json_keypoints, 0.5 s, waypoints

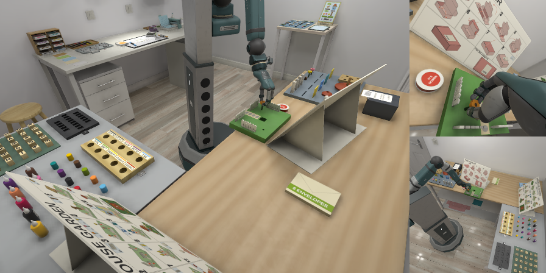R 21 -569 868, -5 0 -100, -3 -100 0, 16, tips 15 29 125, 24 59 125, 6 61 125. Base. Camera -529 -1293 1357, 27 74 -62, 94 -35 -2
{"arm": {"points": [26.4, -568.9, 987.9, 21.3, -551.1, 868.0, 20.3, -586.7, 868.1], "thumb": [15.4, 29.3, 124.7], "index": [24.2, 58.8, 125.3], "middle": [6.2, 61.1, 125.4]}, "base": [0.0, 0.0, 0.000]}

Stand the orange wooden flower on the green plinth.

{"arm": {"points": [26.3, -569.0, 978.6, 21.0, -558.5, 858.7, 20.4, -579.0, 858.7], "thumb": [14.4, 35.4, 122.6], "index": [24.0, 57.2, 124.7], "middle": [6.0, 56.3, 123.7]}, "base": [-0.1, 0.0, 0.000]}
